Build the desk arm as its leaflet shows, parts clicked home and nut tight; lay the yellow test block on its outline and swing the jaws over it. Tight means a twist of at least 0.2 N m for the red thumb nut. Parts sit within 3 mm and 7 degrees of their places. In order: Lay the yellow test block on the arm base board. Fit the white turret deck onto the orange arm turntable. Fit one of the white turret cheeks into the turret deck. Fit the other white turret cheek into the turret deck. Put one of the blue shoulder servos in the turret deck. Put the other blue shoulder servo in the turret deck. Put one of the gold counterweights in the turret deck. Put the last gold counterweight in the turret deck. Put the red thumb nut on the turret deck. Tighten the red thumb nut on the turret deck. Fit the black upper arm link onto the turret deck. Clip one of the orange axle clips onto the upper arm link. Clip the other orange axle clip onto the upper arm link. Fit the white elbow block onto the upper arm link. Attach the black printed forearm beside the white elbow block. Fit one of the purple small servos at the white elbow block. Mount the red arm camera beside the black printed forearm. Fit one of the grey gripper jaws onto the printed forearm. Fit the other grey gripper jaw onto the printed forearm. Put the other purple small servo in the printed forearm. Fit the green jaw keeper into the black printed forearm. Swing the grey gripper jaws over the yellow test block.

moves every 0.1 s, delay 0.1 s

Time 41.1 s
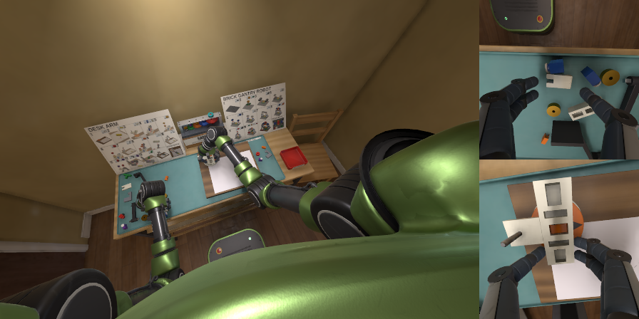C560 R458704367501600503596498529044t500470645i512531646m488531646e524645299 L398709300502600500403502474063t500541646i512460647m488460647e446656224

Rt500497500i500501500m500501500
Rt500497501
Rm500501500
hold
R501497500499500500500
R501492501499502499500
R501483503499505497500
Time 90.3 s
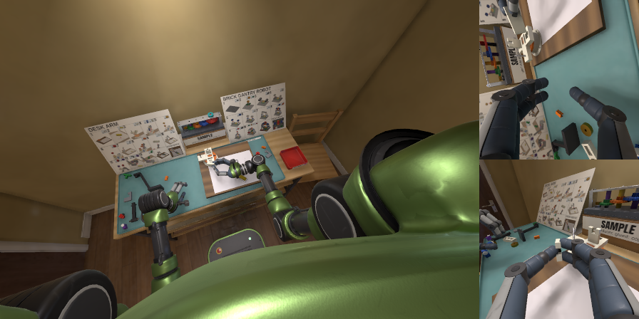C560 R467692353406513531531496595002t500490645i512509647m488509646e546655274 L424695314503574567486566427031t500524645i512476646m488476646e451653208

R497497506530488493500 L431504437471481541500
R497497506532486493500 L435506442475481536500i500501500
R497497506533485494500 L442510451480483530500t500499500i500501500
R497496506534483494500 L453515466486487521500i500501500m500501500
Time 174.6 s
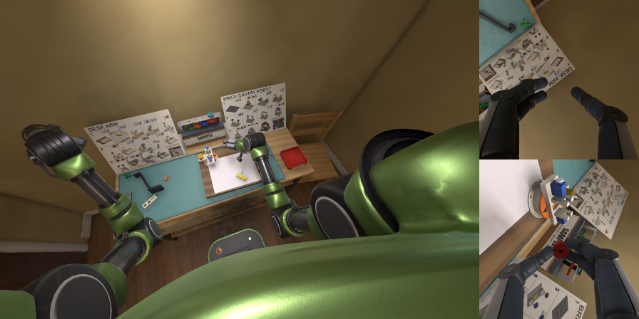C560 R482684379420550533442421480016t500484644i512517646m488517646e545655275 L346617340460575553417446513036t500527645i512474646m488474646e420646260

R469495496519451473500
R467495496518451472500t500512496m500488495
R466494495518452472500
R464494495518452472500
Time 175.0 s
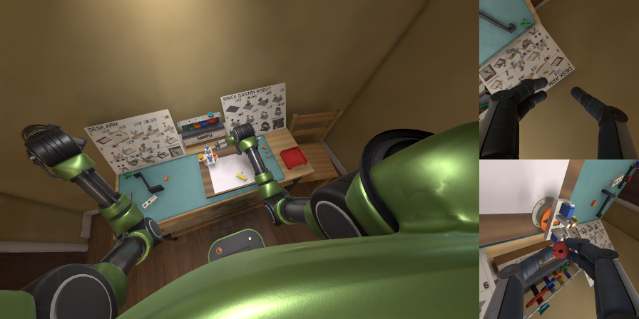C560 R472683377428569503446446436016t500483644i512516646m488517646e539653285 L346617340460575552417446513036t500527645i512474646m488474646e420647260

R463494494518452471500
R461494493518453471500
R460494492518453470500
R458495492517455470500
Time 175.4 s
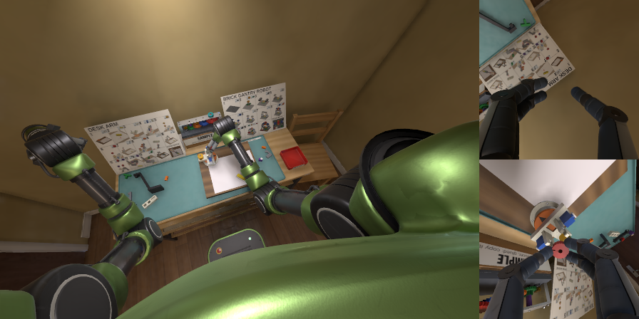C560 R459682375460591487479477405016t500483645i512516646m488516645e527647296 L346617340460575552417446513036t500527645i512474646m488474646e420647260

R458496492516457471500
R460499492515462474500
R465504492513468478500
R475512493509477484500
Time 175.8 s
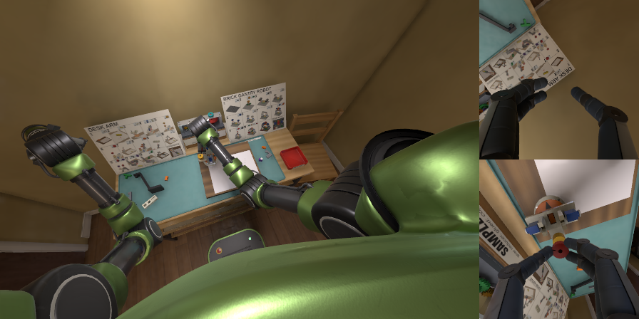C560 R448682373493599492518494402016t500483645i512516646m488516645e515642299 L347617340460575552417446513036t500527645i512474646m488474646e421647260

R486519495506486490500 L502499499
R494517497
hold
R501505499
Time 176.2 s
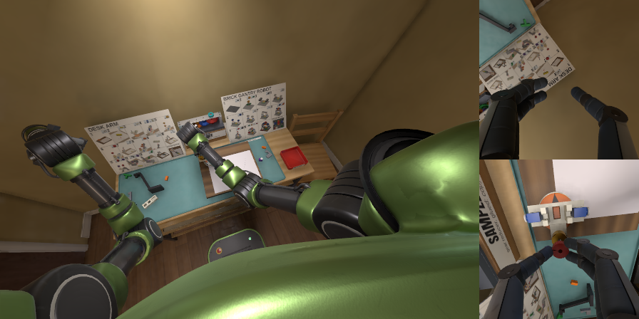C560 R444687372503600497529496404016t500483645i512516646m488516645e512641298 L347617340460575553417446513036t500527645i512474646m488474646e421647260

hold
hold
hold
hold
hold
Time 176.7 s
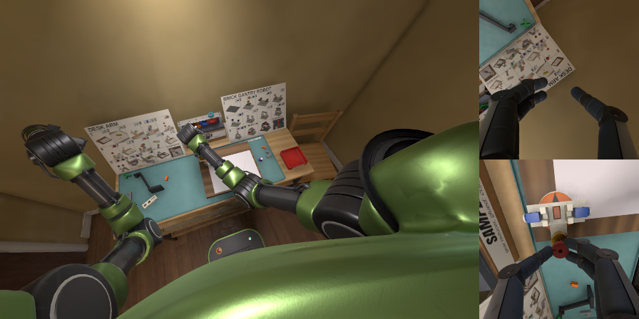C560 R444688372502600497529497404016t500483645i512516646m488516645e512641298 L347617340460575553417446513036t500527645i512474646m488474646e420647260

hold
R502499500
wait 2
R502499499
R502501499500500501500
R502503498501500502500
R502505499
R502506499
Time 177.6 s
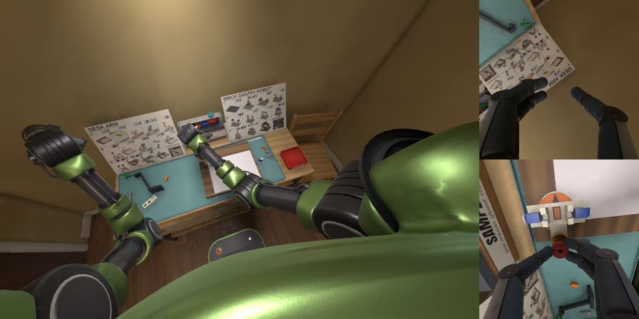C560 R444689372501600498529497404016t500483645i512516646m488516645e513642298 L347617340460575553417446513036t500527645i512474646m488474646e420647260

R501506499
R501507499
R501506499
R501506499
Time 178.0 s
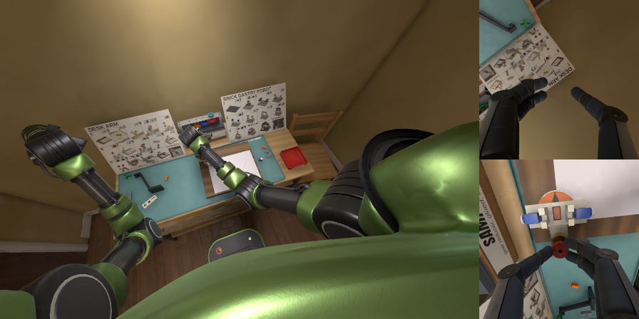C560 R444691372501600498529498404016t500483645i512516646m488516645e513642297 L347617340460575553417446513036t500527645i512474646m488474646e420647260

R501506500
R502506500
hold
R502501500
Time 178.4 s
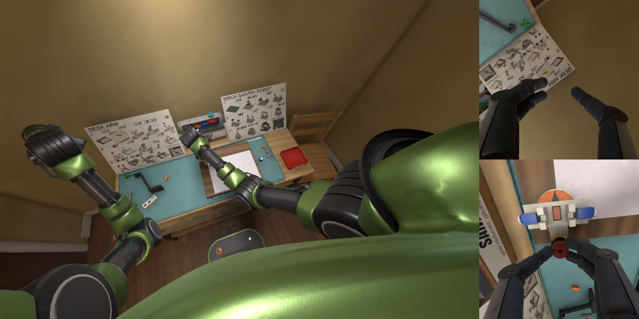C560 R444693372501600498529498404016t500483645i512516646m488516645e513642297 L347617340460575553417446513036t500527645i512474646m488474646e420647260

hold
hold
R502500499501519500500m500490497
R502500499502539500500
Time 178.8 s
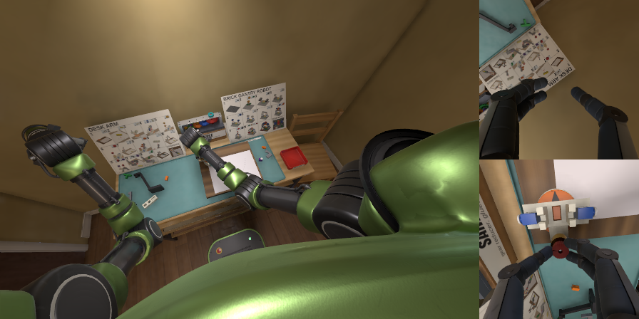C560 R444693372500600498526498404016t500483645i512516646m488516645e513642298 L347617340460575553417446513036t500527645i512474646m488474646e420647260

R502501499502556500500t500512496i500489496m500491497
R502501499502564500500
R503500499501566499500t500511496i500490497
R503500499501567499500
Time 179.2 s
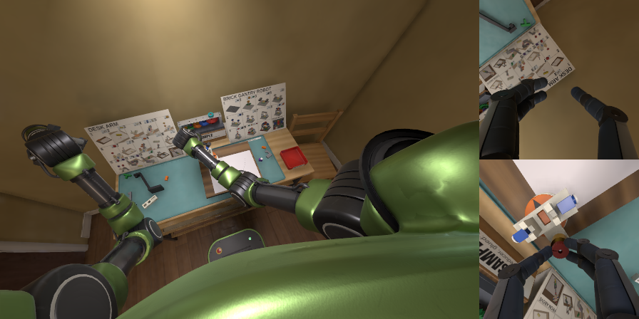C560 R444693372499600499466499406016t500483645i512516646m488516646e505637300 L347617340460575553417446513036t500527645i512474646m488474646e420647260

R503500500501567499500
R502500500501568499500
R502500499500568499500
R503500499500564498500t500508497i500493497m500494498
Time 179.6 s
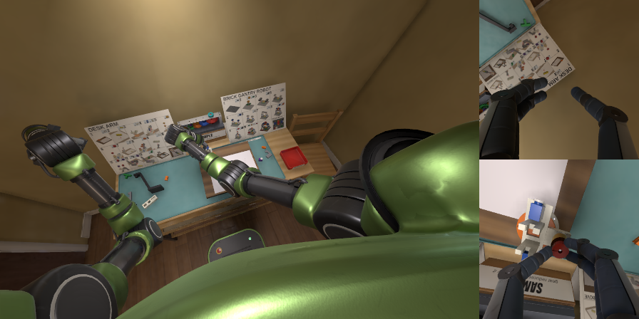C560 R444693372499600500417499444016t500483645i512516646m488516645e498629306 L347617340460575553417446513036t500527645i512474646m488474646e420647260

R503500499499548498500t500503499i500498499m500498499
R503500499499525498500t500499500i500501500m500501500
R503499498499491499500t500498500i500502500m500502500
R502498498500460500500t500497500i500503500m500503500
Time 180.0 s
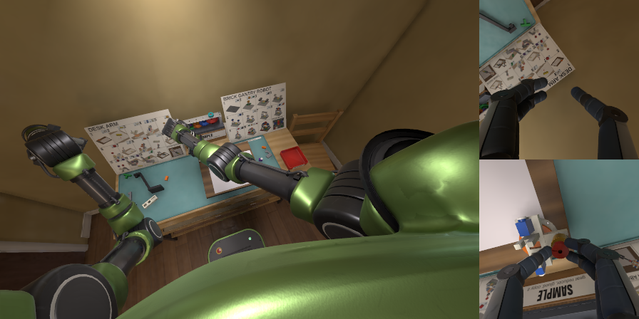C560 R445693372500600500401500485020t500481645i512517646m488518645e491615314 L347617340460575553417446513036t500527645i512474646m488474646e421647260

R502497498500438501500t500497500i500504500m500504500
R503497498500427501500m500502500
R503497499501423500500t500498500m500501500
R503498500501422500500t500499500
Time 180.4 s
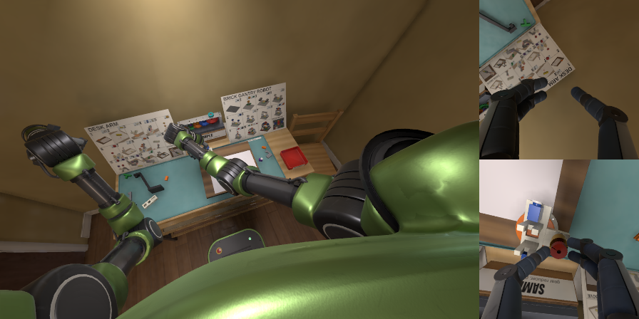C560 R444693371499600498426498432026t500478645i512521646m488521645e497627307 L347617340460575553417446513036t500527645i512474646m488474646e421647260

R502499500502421500500t500499500i500502500m500501500
R502499500502421500500
R502500500502421501500t500499500m500502501
R501500500502426501500t500503500i500497500m500498501
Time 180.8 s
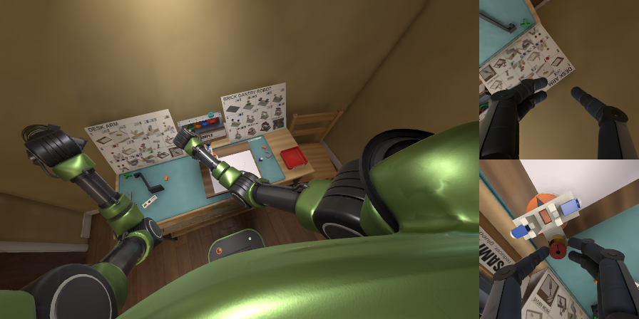C560 R444693371501600498512498401029t500476645i512522646m488522646e511641298 L347617340460575553417446513036t500527645i512474646m488474646e420647260

R501500501502446502500t500499501i500496501m500497501
Rt500499500m500496500
Rt500499500i500496500m500496500
R501499500500500501500t500505499i500498499m500498499
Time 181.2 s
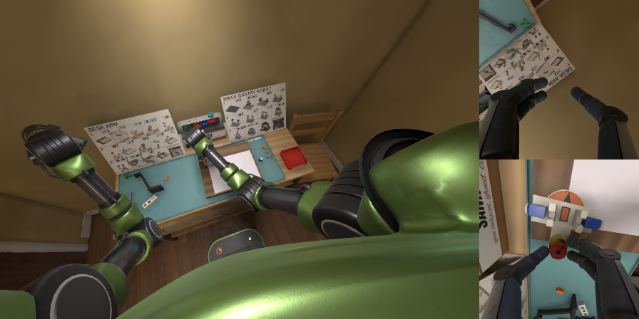C560 R444693372501600500554500416026t500476646i512519647m488519646e515643297 L346617340460575553417446513036t500527645i512474646m488474646e420647260

R501499499499523500500t500510497i500496498m500495498
R502499499499546500500t500505500i500499500m500499500
R502499499500564500500t500501500
R503499500501573499500t500505498i500497499m500496499
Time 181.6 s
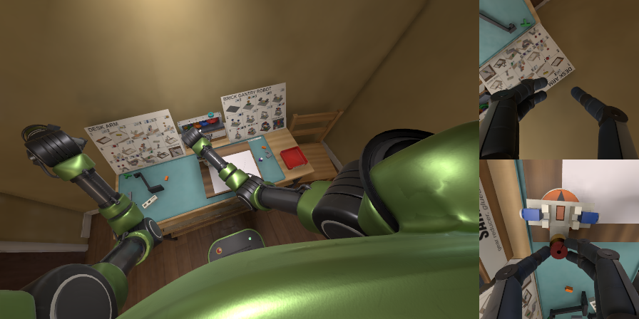C560 R444693371500600498532498405020t500479645i512516646m488517646e514643297 L347617340460575553417446513036t500527645i512474646m488474646e420647260

R502499500502576499500t500510496i500492497m500492497
R502499500502578499500t500512495i500492497m500492497
R502498500502578499500t500511496m500491497
R503498500501578499500
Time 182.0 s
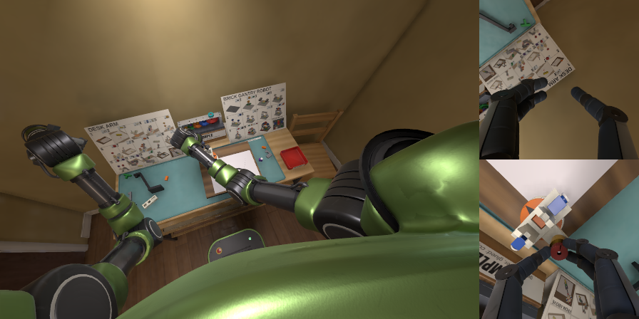C560 R444694371499600499445498417017t500481644i512514645m488515646e502634302 L347617340460575553417446513036t500527645i512474646m488474646e421647260

R503498500501577498500t500510497
R503498500500574498500t500508498i500495499m500494498
R503497500500555498500t500502499i500498499m500498499
R504497499500530498500t500499500i500501500m500501500
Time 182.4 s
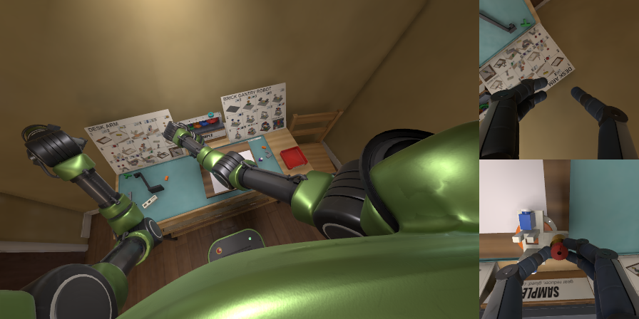C560 R444694372499600500402499479017t500481644i512515645m488516646e492618313 L347617340460575553417446513036t500527645i512474646m488474646e421647260

R503497499500492499500t500498500i500502500m500502500
R503497499500460500500t500497500i500502500m500502500
R502497499500437501500
R503497499500427501500t500499500
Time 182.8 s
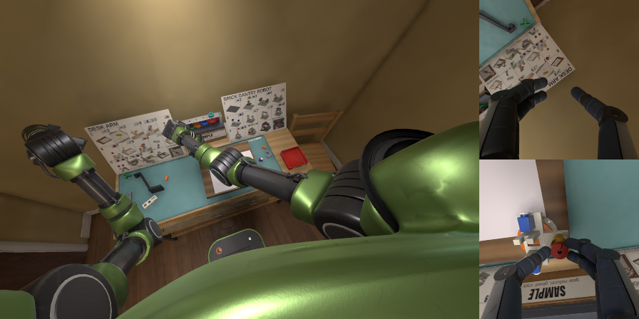C560 R445693371500600499410499457023t500478644i512517646m488519646e495623309 L347617340460575553417446513036t500527645i512474646m488474646e421647260

R503497499500423500500t500501500i500501500m500501500
R503498500501422500500t500500501i500504500m500503500
R502499500501421500500t500499501i500505501
R502499500502421501500t500498501m500503501
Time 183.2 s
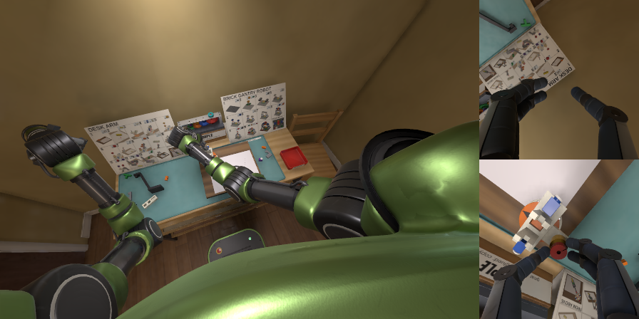C560 R444693371500600498470498405026t500478645i512520646m488521646e506637300 L347617340460575553417446513036t500527645i512474646m488474646e420647260

R501500500502422501500t500499500
R501500500502426502500t500504500i500497500m500497500
R501500501502446502500t500500501i500496500m500495500
Rt500499500i500495500m500495500
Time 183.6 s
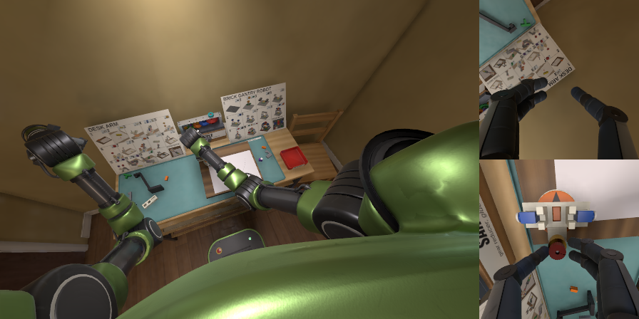C560 R444693372501600499546498411026t500477646i512520646m488520646e514643297 L347617340460575553417446513036t500527645i512474646m488474646e420647260

Rt500502499i500501500m500499500
R500499499500500501500t500508498i500497499m500497499
R501499499500523500500t500512497i500494498m500494498
R502499499500546500500t500514495i500491497m500492497
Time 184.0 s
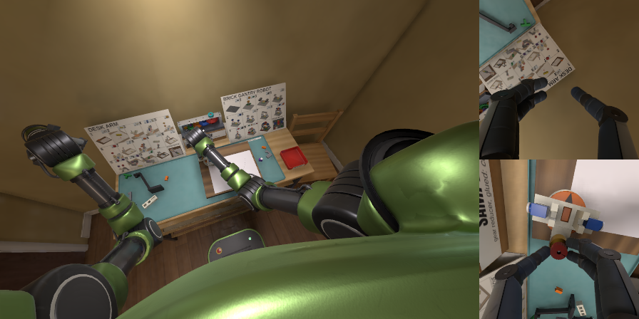C560 R444693372500600500554500416021t500480645i512518646m488517646e516643297 L347617340460575553417446513036t500527645i512474646m488474646e420647260

R502499499500564500500m500492497
R502499499501573500500t500512496i500494498m500491497
R502499500501577499500
R502499500501578499500
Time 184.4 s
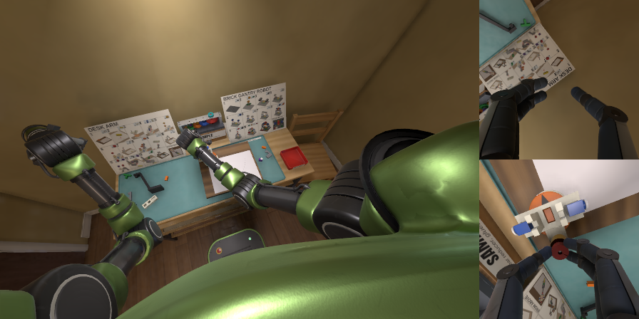C560 R444694371499600498484498401017t500482644i512515645m488517646e508639299 L347617340460575553417446513036t500527645i512474646m488474646e420647260

R502499500501579498500
R502498500501579498500
R502498500501579498500
R502498500501574498500
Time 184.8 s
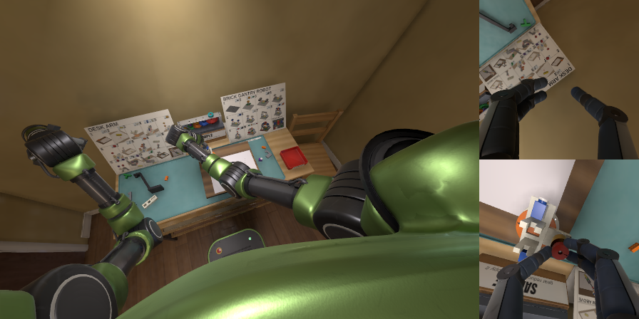C560 R444694372498600499416498445017t500482644i512515645m488517646e496626308 L346617340460575553417446513036t500527645i512474646m488474646e420647260

R503498499501555498500
R504498499500533498500
hold
hold
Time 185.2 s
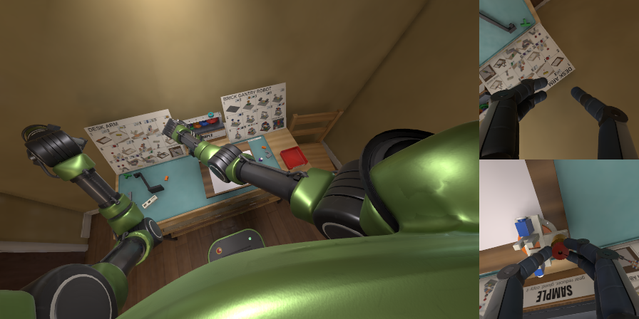C560 R445694372499600500401499488016t500482644i512515645m488517646e491616314 L347617340460575553417446513036t500527645i512474646m488474646e421647260

Rt500508498i500495499m500492498
Rt500508497m500492497
Rt500506498i500496499m500493498
R502499498500501499500t500502499i500498499m500497499
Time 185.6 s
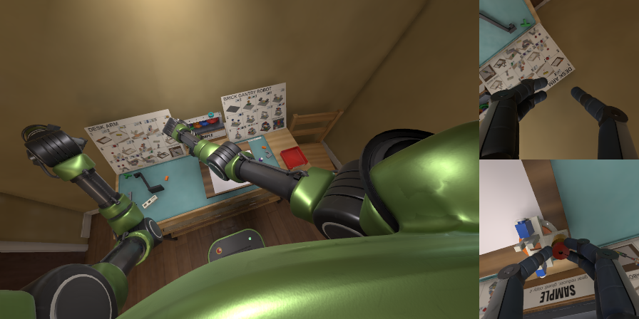C560 R445694372500600499400500491017t500483644i512516646m488518646e491615315 L347617340460575553417446513036t500527645i512474646m488474646e421647260

R502499498500498500500t500499500i500500499m500501500
R502498499500478500500t500498500i500502500m500502500
R502498499500455501500t500497500i500503500m500503500
R502497499500436500500t500497500i500503500
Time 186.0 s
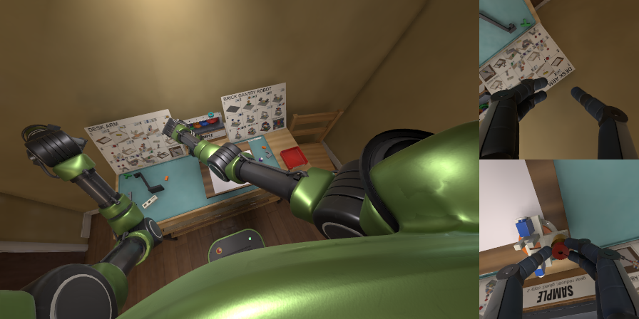C560 R445694372500600499402500481021t500481645i512517645m488519646e491615314 L347617340460575553417446513036t500527645i512474646m488474646e421647260

R502497499501427500500m500502500
R503497499501423500500t500498500i500503500m500502500
R503498499501422500500i500503501
R503498500502421500500
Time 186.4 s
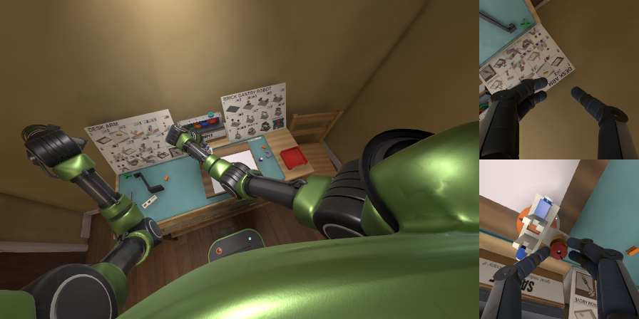C560 R444693372500600498451498413027t500477645i512521646m488522646e503634302 L347617340460575553417446513036t500527645i512474646m488474646e421647260

R502499500502421501500t500499500
R502500500502421501500
R501500500502426501500t500503501i500496500m500496500
R501500501502446502500t500499500m500495500
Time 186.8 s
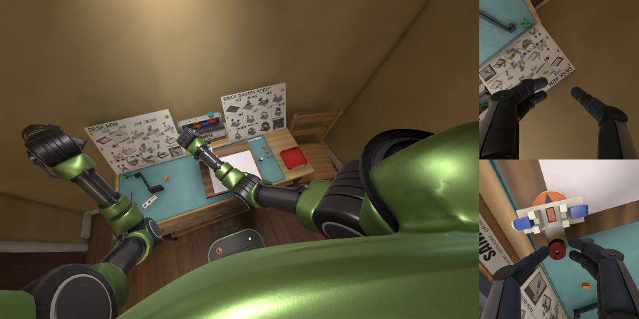C560 R444693371501600498522498403029t500476645i512522646m488522646e511641298 L347617340460575553417446513036t500527645i512474646m488474646e420647260

Rt500499500i500495500
Rt500502500i500499500m500500499
R501499500500500501500t500507499i500498499m500498499
R501499499500523500500t500512497i500495498m500494498
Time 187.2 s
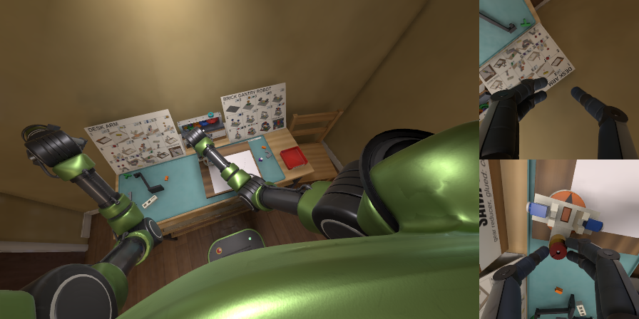C560 R444694372500600500555500417024t500477645i512518646m488518646e516643297 L346617340460575553417446513036t500527645i512474646m488474646e420647260

R502500499500546500500t500501500i500499500m500501501
R502499499500564499500t500504499i500497500m500498500
R503499499501573499500t500508497i500495499m500495499
R502499500501577499500t500511495i500492497m500492497
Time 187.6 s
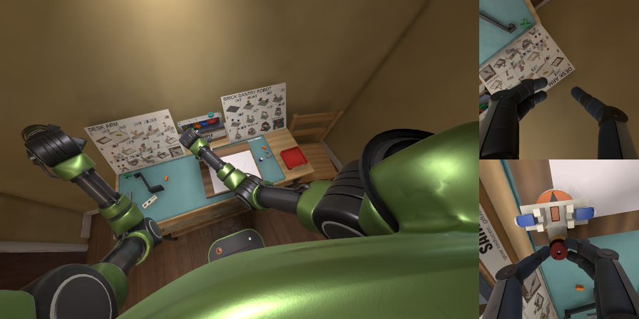C560 R444694371500600498504498400018t500480645i512515646m488516646e510640298 L347617340460575553417446513036t500527645i512474646m488474646e420647260

R502499500502578499500t500511496
R502498500502578499500t500511496i500492497m500492497
R503498500501578498500i500492498
R503498500501578498500
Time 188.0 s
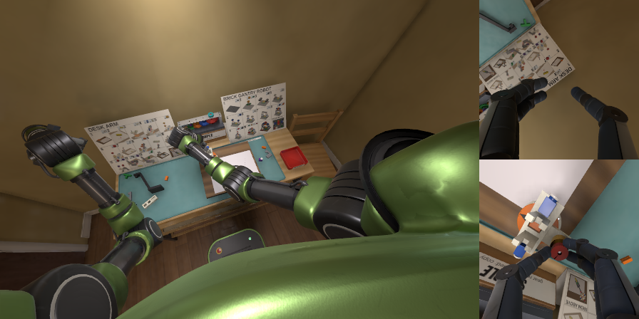C560 R444694371499600499437498423017t500481644i512514645m488516646e502634303 L347617340460575553417446513036t500527645i512474646m488474646e421647260

R503498500500574498500t500508498i500494498m500494498
R504497500500555498500t500503499i500498499m500498499
R504497500500529498500t500499500i500501500m500501500
R504497499500492499500t500498500i500502500m500502500
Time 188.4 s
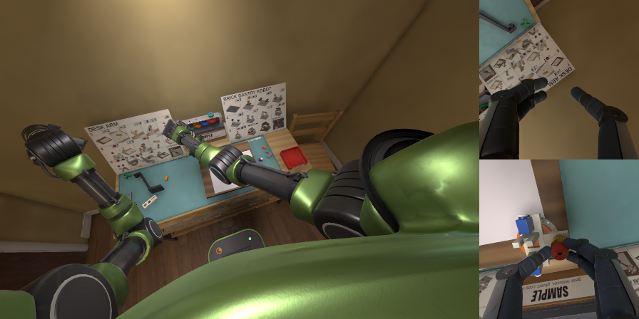C560 R445694372500600500401500486019t500481644i512516646m488518646e491615314 L347617340460575553417446513036t500527645i512474646m488474646e421647260

R503497499500460500500t500497500i500502500m500502500
R503497499500438501500
R503497499500427500500t500499500i500501499
R503497499500423500500t500501500
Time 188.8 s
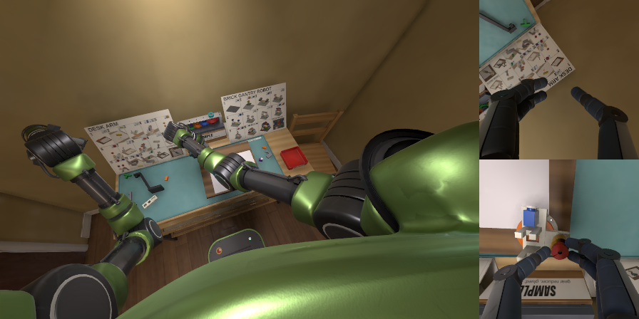C560 R445694372499600499414499449023t500478644i512518646m488519646e495623309 L347617340460575553417446513036t500527645i512474646m488474646e421647260

R502498499501422500500t500499500i500504500m500502500
R502499500501421500500t500498501i500504501m500503501
R502499500502421501500i500504501
R502500500502422501500
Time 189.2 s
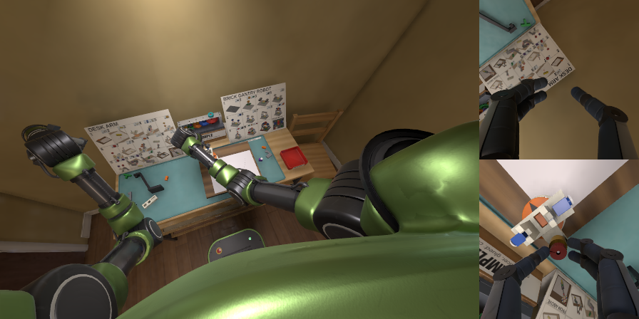C560 R444693372500600498480498402027t500477645i512521646m488521646e506637300 L347617340460575553417446513036t500527645i512474646m488474646e420647260

R501500500502426501500t500503501i500497501m500496500
R501500501502446502500t500499500m500495500
R500499501i500495500m500495500
Rt500503499i500499499m500499499
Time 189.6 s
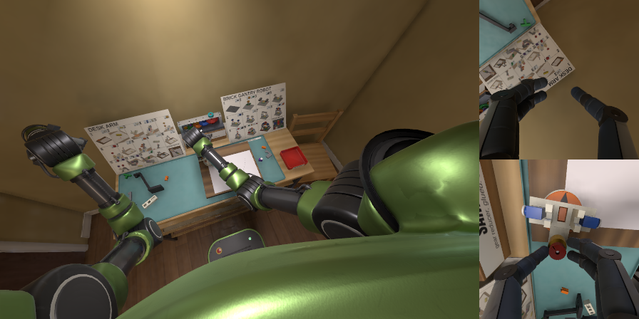C560 R444694372501600499550499413026t500476646i512519647m488519647e514643297 L346617340460575553417446513036t500527645i512474646m488474646e420647260

R501499499500500501500t500509498i500497498m500497498
R501499499500523500500t500513497i500494498m500494498
R502500499500546500500t500501499i500499500m500499500
R502499499500564499500t500504499i500497500m500496500
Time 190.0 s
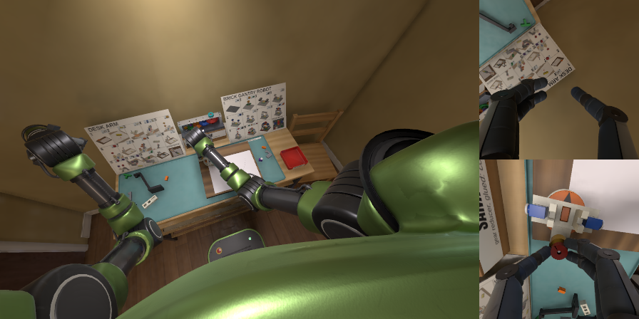C560 R444694372500600499540499408019t500480645i512515645m488517646e514643297 L347617340460575553417446513036t500527645i512474646m488474646e420647260

R503499499501573499500t500509497i500495499m500492498
R502499500501577499500t500511496i500493498m500492497
R502499500502578499500t500512496i500493498m500491497
R502498500502578499500
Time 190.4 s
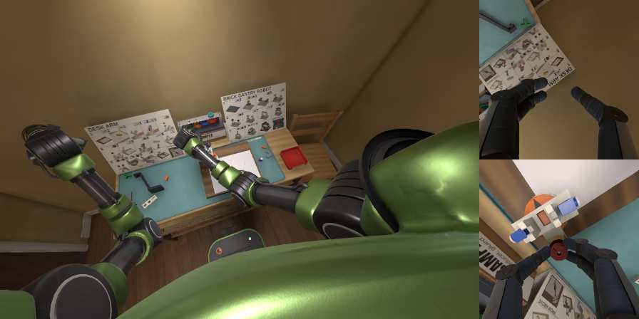C560 R444694372499600498473498404017t500481644i512513645m488516646e508639299 L347617340460575553417446513036t500527645i512474646m488474646e420647260

R503498500501578498500m500490497
R503498500501578498500
R503498500500574498500t500510497
R504498500500554498500
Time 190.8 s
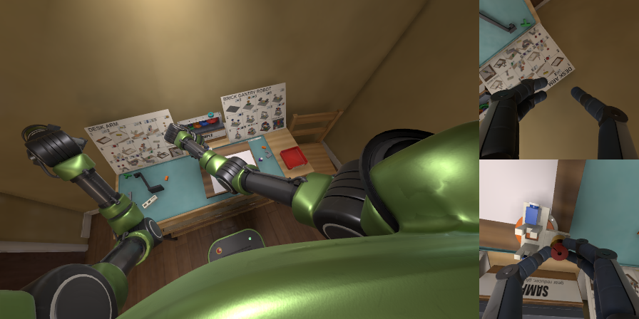C560 R444694372499600500407499464016t500481644i512514645m488516646e494622311 L347617340460575553417446513036t500527645i512474646m488474646e420647260

R505498500500532498500
R505498499
hold
hold
